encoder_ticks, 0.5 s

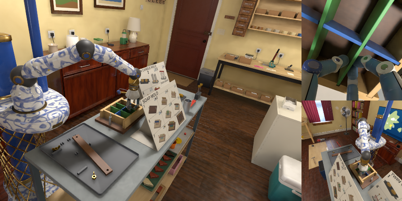R joints -36 56 28 74 -27 57 -24, 412 448 906, -1 0 -100, -2 100 0, 6, tips 0 -14 146, 8 6 146, -7 6 146. Torso joints 583. Base. Camera 998 -430 1549, -40 79 -47, 85 51 13
1642,2682,2365,2887,1743,2701,1778,6,0,-14,146,8,6,146,-7,6,146,583,0,0,2048

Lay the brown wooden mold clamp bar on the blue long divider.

1642,2682,2365,2888,1743,2700,1778,19,0,-17,147,15,9,146,-15,9,147,583,0,0,2048
